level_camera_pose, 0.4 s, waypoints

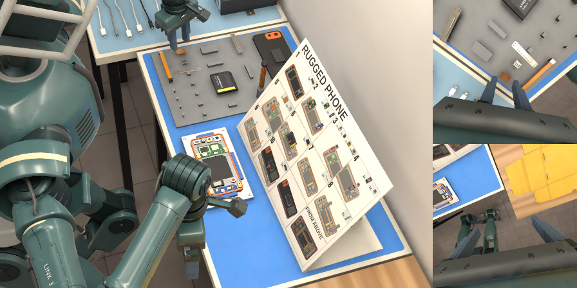R -24 1106 624, 0 100 0, 14 0 -99, 110. L -64 1310 1344, 6 100 1, -72 5 -69, 33. Base. Camera 1360, 2 79 61, 100 -2 0
R494777406500600500514500401110 L484827586506600501428505431033 B500500500

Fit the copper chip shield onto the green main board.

L484829586501600500406500466033
